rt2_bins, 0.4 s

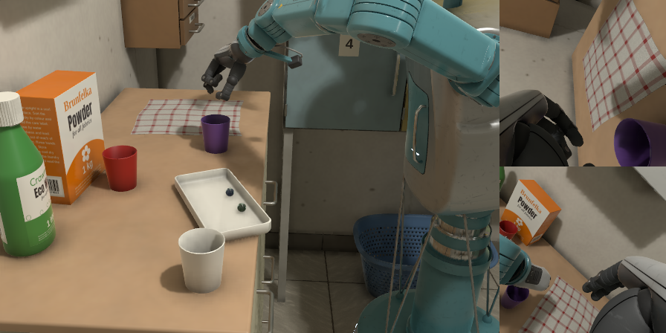R 458 35 348, 0 0 -100, 100 0 0, 96, tips 15 -12 123, 21 106 124, 4 106 125. L 616 125 124, 45 27 -85, -55 83 -3, 13, tips 17 -27 106, 17 -67 108, 7 -43 74. Camera 474 1185 474, 5 -90 -43, -100 -6 1

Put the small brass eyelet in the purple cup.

0 128 128 128 128 128 128 0 128 128 128 128 128 128 128 128 128 109 148 159 112 158 127 129 127 144 142 127 112 142 128 128 128
